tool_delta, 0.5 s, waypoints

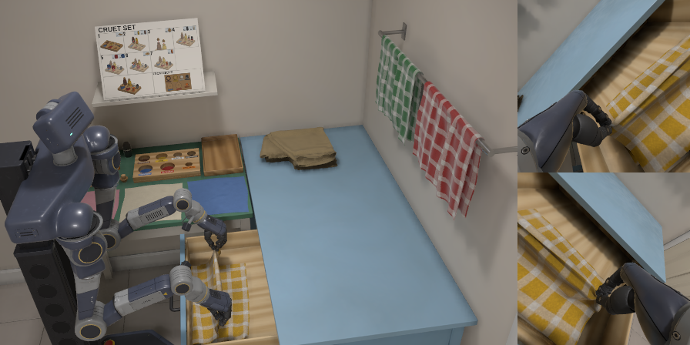R -191 1366 1162, -7 100 -1, 96 7 27, 0, tips 16 42 124, 23 51 126, 8 51 127, -13 47 122, -28 49 110. L -219 1354 1480, -4 100 0, -100 -4 6, 0, tips 15 -37 124, 21 -50 125, 8 -48 125, -12 -47 122, -28 -49 109. Base. Camera 2117, -3 57 82, 100 4 0

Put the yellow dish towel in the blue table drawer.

R490551534506501508500t504536479i495477488m497487493l500501500 L492440542498501493500t505464481i498522489m498509495r500500500l500499500 B500500500
